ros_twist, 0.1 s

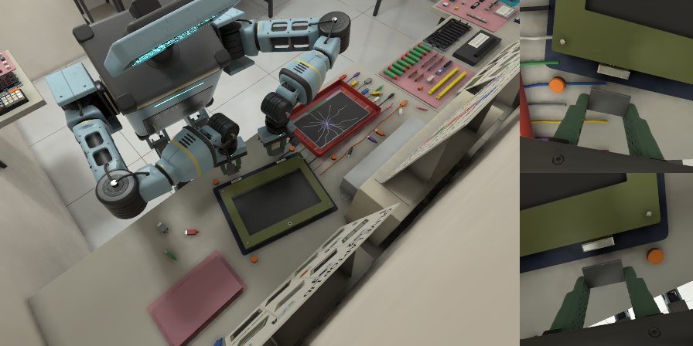R 367 35 43, 0 0 -100, -17 -99 0, 41. L 395 202 44, 0 0 -100, -15 -99 0, 41. Base. Camera 880 -167 907, -44 27 -86, 57 82 -4

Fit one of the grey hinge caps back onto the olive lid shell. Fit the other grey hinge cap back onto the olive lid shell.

right_twist: {linear: {x: 0.073, y: -0.009, z: -0.001}, angular: {x: 0.00, y: 0.00, z: 0.00}}
right_gripper: {position: 0.032}
left_twist: {linear: {x: 0.067, y: -0.013, z: 0.000}, angular: {x: 0.00, y: 0.00, z: 0.00}}
left_gripper: {position: 0.031}
cmd_vel: {linear: {x: 0.000, y: 0.000}, angular: {z: 0.00}}
